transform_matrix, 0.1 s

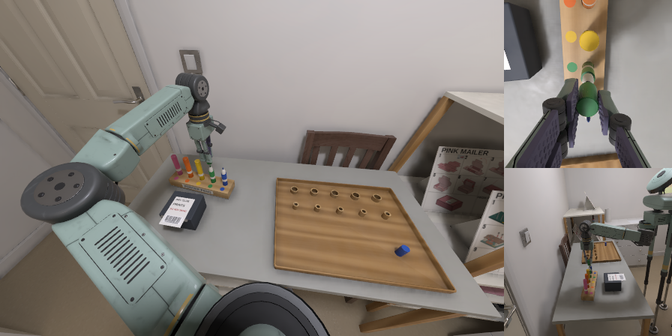R 721 244 186, 0 0 -100, 99 -16 0, 20. Base. Camera 239 11 582, 74 10 -67, 13 -99 0
matrix: 0.157 0.988 0.000 0.721 0.988 -0.157 0.001 0.244 0.001 0.000 -1.000 0.186; gripper: 0.020
base: 0.000 0.000 0.000

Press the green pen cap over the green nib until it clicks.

matrix: 0.156 0.988 -0.002 0.722 0.988 -0.156 0.000 0.245 0.000 -0.002 -1.000 0.164; gripper: 0.010
